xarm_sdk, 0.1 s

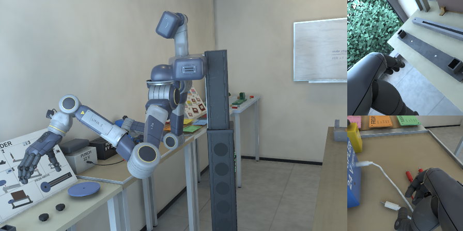R 402 -498 31, 35 -42 -84, -76 -65 1, 10, tips 17 29 107, 17 65 108, 7 43 74, -10 41 66, -21 39 59. L 444 511 242, 7 0 -100, -58 -81 -4, 96, tips 15 12 123, 21 -106 124, 4 -106 125, -13 -107 122, -28 -104 102. Base. Camera -167 1441 610, 17 -96 -20, -98 -16 -7
right.set_servo_cartesian([402.3, -497.7, 31.3, 179.5, -33.1, -49.3])
right.set_gripper_position(87)
right.move_thumb(17.5, 29.3, 106.8)
right.move_index(17.4, 65.1, 108.1)
right.move_middle(6.6, 43.1, 73.8)
right.move_ring(-9.6, 40.5, 66.0)
right.move_little(-21.3, 38.7, 59.3)
left.set_servo_cartesian([443.7, 510.9, 242.0, -178.0, -3.3, -35.7])
left.set_gripper_position(850)
left.move_thumb(15.0, 12.0, 123.1)
left.move_index(21.1, -105.6, 124.2)
left.move_middle(4.0, -106.2, 125.3)
left.move_ring(-12.6, -106.9, 121.5)
left.move_little(-28.1, -104.4, 102.2)
base.move(0.0, 0.0, 0.0)

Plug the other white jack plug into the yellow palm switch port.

right.set_servo_cartesian([410.3, -508.5, 13.7, 180.1, -33.2, -50.0])
right.set_gripper_position(86)
right.move_thumb(17.5, 29.4, 107.1)
right.move_index(17.3, 65.4, 108.2)
right.move_middle(6.6, 43.5, 73.5)
right.move_ring(-9.6, 40.6, 65.3)
right.move_little(-21.1, 38.6, 59.3)
left.set_servo_cartesian([444.1, 510.6, 242.0, -177.9, -3.2, -35.7])
base.move(0.2, 0.0, 0.0)
